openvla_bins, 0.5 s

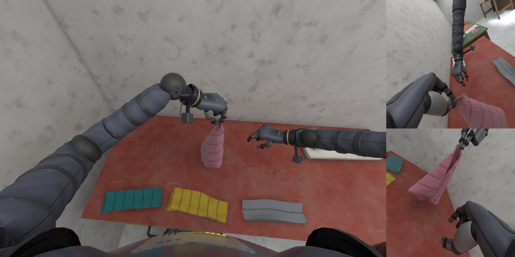R 285 69 726, -27 43 86, -82 -57 2, 22, tips 15 21 124, 16 72 125, 6 44 74, -10 40 66, -22 39 59. L 89 -25 570, 21 54 82, -96 25 8, 0, tips 15 -41 125, 17 -56 126, 7 -45 63, -10 -43 56, -22 -42 50. Base. Head 0 54. Camera 1595, 0 -58 -81

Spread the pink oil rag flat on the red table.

167 142 113 123 135 121 58 128 128 128 128 128 128 128 128 128 128 128 128 128 128 128 173 142 129 128 128 128 0 128 128 128 128 128 128 128 128 128 128 128 128 128 128 128 128 128 128 128 128
